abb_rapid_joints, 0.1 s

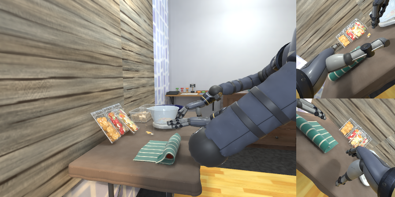R joints 25 77 -46 121 45 -31 32, 492 -288 85, 22 10 -97, 89 40 24, 96, tips 15 -12 123, 21 105 124, 4 106 125, -12 107 122, -27 101 104. L joints 48 6 -93 110 -17 -105 89, 445 -82 68, 47 0 -89, -89 0 -47, 96, tips 123 -9 38, 27 -143 97, 4 -153 102, -18 -145 98, -39 -120 89. Torso joints 608. Camera 256 674 337, 45 -89 -12, -90 -44 -3
T_ROB_R: MoveAbsJ [25.3,77.3,-46.3,120.8,44.8,-31.5,31.8], vmax, fine, tool0;
T_ROB_R: g_MoveTo 96.0;
T_ROB_R: Set_thumb [15.1,-12.4,123.0];
T_ROB_R: Set_index [20.7,105.3,124.3];
T_ROB_R: Set_middle [3.6,106.1,125.3];
T_ROB_R: Set_ring [-12.2,106.5,121.9];
T_ROB_R: Set_little [-27.1,101.2,103.9];
T_ROB_L: MoveAbsJ [48.3,5.8,-93.4,109.9,-17.3,-104.5,89.2], vmax, fine, tool0;
T_ROB_L: g_MoveTo 96.0;
T_ROB_L: Set_thumb [122.8,-8.9,38.1];
T_ROB_L: Set_index [26.6,-143.4,97.1];
T_ROB_L: Set_middle [4.2,-153.3,101.9];
T_ROB_L: Set_ring [-18.0,-145.2,97.6];
T_ROB_L: Set_little [-39.3,-119.9,89.0];
Set_torso [608.0];

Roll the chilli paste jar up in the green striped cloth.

T_ROB_R: Set_thumb [15.1,-12.8,122.6];
T_ROB_R: Set_index [20.7,106.0,124.1];
T_ROB_R: Set_middle [3.5,106.3,125.3];
T_ROB_R: Set_little [-27.8,104.1,102.1];
T_ROB_L: MoveAbsJ [45.6,6.3,-95.3,106.1,-20.1,-100.9,91.9], vmax, fine, tool0;
T_ROB_L: Set_thumb [122.1,-0.2,33.2];
T_ROB_L: Set_index [26.5,-143.5,97.0];
T_ROB_L: Set_middle [4.4,-153.8,101.5];
T_ROB_L: Set_ring [-18.1,-145.2,97.7];
T_ROB_L: Set_little [-39.8,-122.0,86.3];
